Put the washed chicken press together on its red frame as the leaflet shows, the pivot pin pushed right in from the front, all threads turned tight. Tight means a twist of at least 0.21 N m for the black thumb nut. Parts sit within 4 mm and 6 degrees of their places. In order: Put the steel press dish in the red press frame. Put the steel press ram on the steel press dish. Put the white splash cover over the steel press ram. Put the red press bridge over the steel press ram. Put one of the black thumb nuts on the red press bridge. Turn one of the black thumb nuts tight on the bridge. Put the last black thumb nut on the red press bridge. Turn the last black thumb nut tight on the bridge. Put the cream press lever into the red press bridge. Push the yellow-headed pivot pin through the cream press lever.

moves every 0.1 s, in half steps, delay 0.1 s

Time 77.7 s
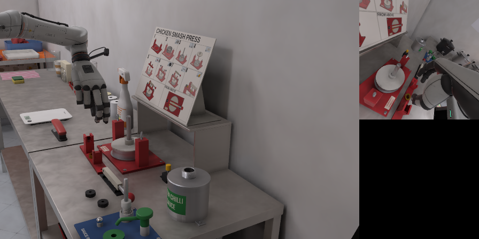C519 R427611580501600500551500414060t521538677i534628678m509611678r486557594l470555584e359531514

Ri500495500m500495500
Rt500501500i500495500m500496500
Rt500501500i500495500m500496500
Rt500502500i500495500m500496500
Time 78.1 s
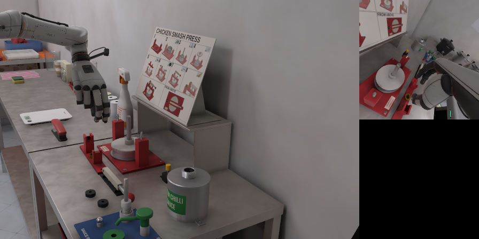C519 R427611580501600500551500414053t521539677i534621678m509605678r486557594l470555584e359531514

Ri500495500m500496500
Rt500502500i500495500m500496500
Rt500503500i500495500m500496500
Ri500495500m500496500
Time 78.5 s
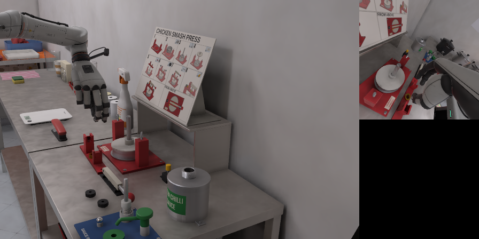C519 R427611580501600500551500414045t521541677i533615678m509600678r486557594l470555584e359531514

Rt500503500i500495500m500496500
Ri500495500m500496500
Rt500502500i500495500m500496500
Rt500503500i500495500m500496500
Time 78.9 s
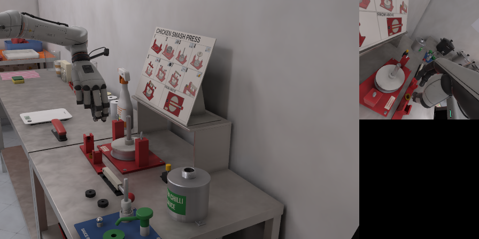C519 R427611580501600500551500414036t522545677i533608678m509594678r486557594l470555584e359531514

Rt500503500i500495500m500496500
Rt500503500i500495500m500496500
Rt500503500i500495500m500496500
Rt500503500i500495500m500496500
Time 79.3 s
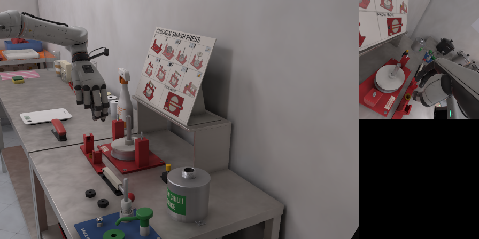C519 R427611580501600500551500414026t522548677i533602678m509589678r486557594l470555584e359531514

Rt499504500i500495500m500496500
Rt499504500i500495500m500496500
Rt500504500i500495500m500496500
Rt500504500i500495500m500496500
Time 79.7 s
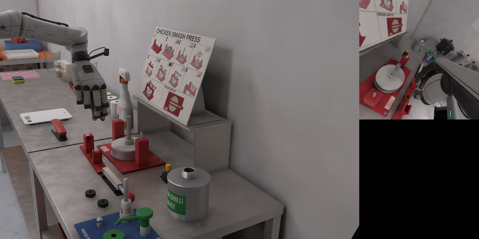C519 R427611580501600500551500414016t521553677i533595678m509584678r486557594l470555584e359531514

Rt500504500i500495500m500496500
Rt500504500i500495500m500495500
Rt500504500i500495500m500495500
Ri500495500m500495500
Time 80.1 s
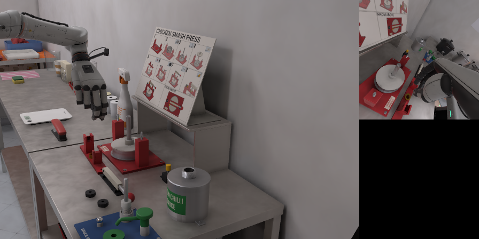C519 R427611580501600500551500414005t521558677i533589678m509578678r486557594l470555584e359531514

Ri500495500m500496500
R499500496t500490500i500497500m500508500
R498504494t500488499i500505500m500515500
R496508495t500481500i500511500m500517500
